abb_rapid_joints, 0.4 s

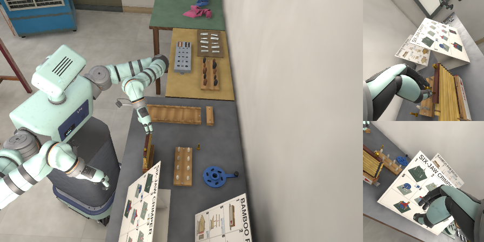R joints 114 93 -64 134 119 -93 89, 448 -203 238, 0 0 -100, 98 19 0, 19, tips 12 24 104, 18 55 105, 3 56 105. L joints 88 70 -42 138 99 -95 87, 455 98 192, 13 -7 -99, -85 50 -15, 4, tips 13 -30 104, 17 -48 105, 3 -45 105. Torso joints 139. Base. Camera 832 -417 1063, -24 57 -78, 90 44 5
T_ROB_R: MoveAbsJ [113.6,92.8,-63.8,133.8,118.9,-93.4,88.7], vmax, fine, tool0;
T_ROB_R: g_MoveTo 19.1;
T_ROB_R: Set_thumb [12.2,23.6,104.2];
T_ROB_R: Set_index [17.7,55.0,105.4];
T_ROB_R: Set_middle [2.9,55.6,104.9];
T_ROB_L: MoveAbsJ [88.1,69.6,-42.3,137.5,98.8,-95.3,87.4], vmax, fine, tool0;
T_ROB_L: g_MoveTo 4.4;
T_ROB_L: Set_thumb [12.8,-29.8,103.8];
T_ROB_L: Set_index [17.2,-48.2,104.9];
T_ROB_L: Set_middle [3.2,-45.4,104.6];
Set_torso [138.9];
Set_base [0.0,0.0,0.0];

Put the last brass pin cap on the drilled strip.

T_ROB_R: MoveAbsJ [113.6,92.9,-63.8,133.8,118.9,-93.4,88.6], vmax, fine, tool0;
T_ROB_R: g_MoveTo 19.3;
T_ROB_R: Set_thumb [12.4,23.9,104.2];
T_ROB_R: Set_index [17.7,54.8,105.3];
T_ROB_R: Set_middle [2.9,55.2,104.8];
T_ROB_L: MoveAbsJ [87.5,69.4,-42.3,137.8,98.2,-94.9,87.3], vmax, fine, tool0;
T_ROB_L: g_MoveTo 0.0;
T_ROB_L: Set_thumb [12.8,-43.8,98.8];
T_ROB_L: Set_index [16.7,-38.8,101.6];
T_ROB_L: Set_middle [3.2,-42.4,103.6];
Set_base [0.0,0.1,0.0];
